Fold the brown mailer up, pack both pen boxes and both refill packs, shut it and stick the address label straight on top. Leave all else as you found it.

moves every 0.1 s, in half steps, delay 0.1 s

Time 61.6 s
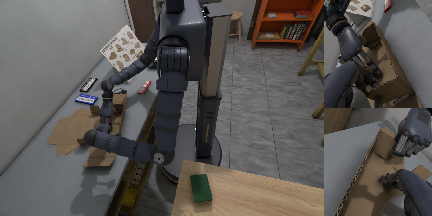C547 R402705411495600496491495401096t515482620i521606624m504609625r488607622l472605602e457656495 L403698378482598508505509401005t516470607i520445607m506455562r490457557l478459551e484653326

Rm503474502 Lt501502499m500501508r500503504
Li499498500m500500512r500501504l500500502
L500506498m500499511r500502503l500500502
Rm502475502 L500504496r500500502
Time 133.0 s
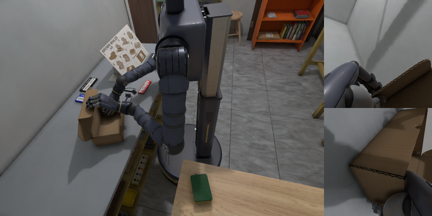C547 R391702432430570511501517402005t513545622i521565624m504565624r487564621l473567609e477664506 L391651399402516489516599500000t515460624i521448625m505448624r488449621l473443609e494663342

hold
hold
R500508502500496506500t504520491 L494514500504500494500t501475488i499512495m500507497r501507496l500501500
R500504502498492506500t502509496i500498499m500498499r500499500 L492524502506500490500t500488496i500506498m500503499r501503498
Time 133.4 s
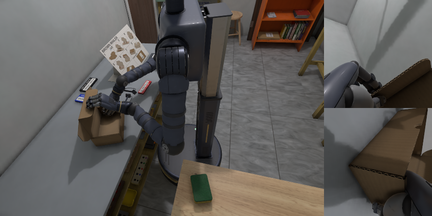C547 R391702432430570511502517402005t513545623i521565624m504565624r487564621l473567609e477663506 L391651399402517489517599501000t515460623i520448625m505448624r487449621l473444609e494663342

R500500500496490504500t500499500i500501500m500501500r500501500 L494522502t500501500i501500500m500500499r500499500l500499500
R500496500496488504500t500499500i500502500m500502500r500502500l500502500 L498514502502498494500t500502500i500499500m500499500r500499500l500497500
R498492500494488504500t499499499i500504500m500504500r500504500l500504500 L502502502502498488500t500503500i500499499m500499499r500498500l500496500
R498490500494488504500t499499499i500504500m500505500r500505500l500505500 L508486502502500478500t500503500i499498499m500498500r500498499l500495500
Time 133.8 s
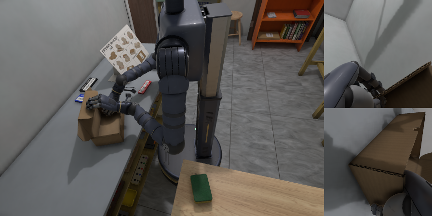C547 R391702432429570506507516402010t514541624i521567624m504566624r487565621l473568609e476662508 L391653399403521489521598502003t515462624i521444626m505444625r487445622l473443609e495664343

R498488498494490502500t500484500i500511501m500510501r500510500l500509500 L512468500505500466500t500509500i500490499m500491500r500492499l499490500
R500484496494492498500t501469500i500519501m500518501r500517501l500516500 L514454500505500458500t500512500i500485499m500484500r500486500l501490500
R506462500486498480500t502464500i500525501m500521501r501518502l500519499 L526442502505500456500m500486500r500487500l500490500e511510528
R510440504481508460500t501469500i500524500m500525501r501521500l500519496 L542440505505500456500i500494501m500494501r500490500e497510528
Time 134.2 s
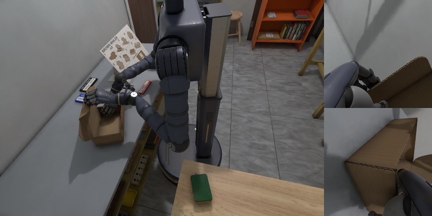C547 R391698431430572499513511402047t514520624i521583625m504581625r487580622l473583609e473660512 L394646399412546490546589505025t515472624i521432625m505432624r487434621l473432609e500665346

R520426508485520450500t500477500i500516500m500521500r500520499l500516494 L550470505505502460500i500500501r500497500e502506520
R530424515493526450500l500509496 L550512503503504466500t500501501
R541436533497530456500i500504499m500504499r500508500 L540558495500506474500
R549454555499534462500i500501500m500499500l500502499 L530588487500506482500
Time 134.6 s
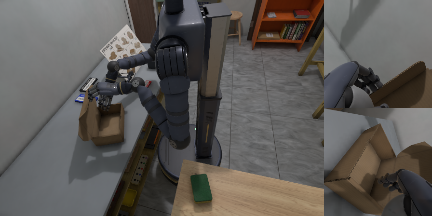C547 R397683434458591499500499400096t514491624i521604625m504605625r487603621l473601604e468657514 L405644400428569493568573506031t515476624i521430625m505429625r487429621l472428609e502666349

R551480579496534474500t501500500i500499500r500501500 L529594471502508484500e553470435
R550500593494532484500i500499500 L529586453502510482500e544456415
R550510597494532490500 L531574433500510480500e538440401
R550508597496530492500i500503499 L532564419500510480500e532424395
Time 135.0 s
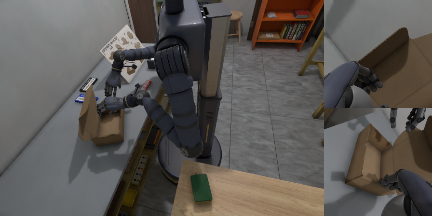C547 R410680454476597504472497404096t515491624i521600626m504603625r487604622l472602603e482656527 L412666390439579499579561501031t515476625i521430625m505429625r487429621l472428609e514656330

R550508597496530492500 L532560413500510480500
R550510597496530490500e593466560 L528554421498510480500
R550510597496530490500e593458556 L517532452498506486500
R548510599496530492500e593448554 L506512484
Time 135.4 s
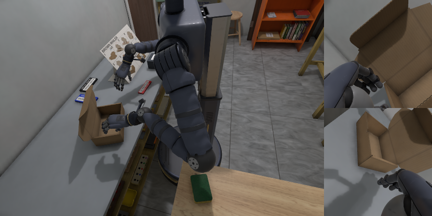C547 R420682473483598505454496412096t515491624i521601626m504603625r487604622l472602603e497651538 L418676375449586502586551496031t515476625i521430625m505429625r487429621l472428609e518642315

R548510599496530492500e591440550
R550508599496530490500e589436542
R550508597496530490500e587436530
R550510597496530490500e588440516
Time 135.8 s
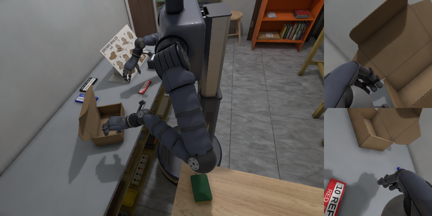C547 R431683494490599504434496425096t515491624i521601626m504603625r487604622l472602603e518638549 L419677375450587502587550496031t515476625i521430625m505429625r487429621l472428609e518640312

R550510597496532490500
R550510599496532492500
R550510599496530492500
R546510593496528490500e565486469
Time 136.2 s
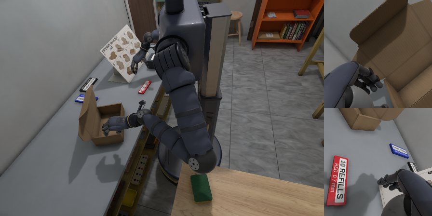C547 R444685518497600501417498444096t515491624i521601626m504603625r487604622l472602603e540624549 L419677375450587502587550496031t515476625i521430625m505429625r487429621l472428609e518640312

R529506557498518494500e539504471
R512504520e514506486
hold
hold
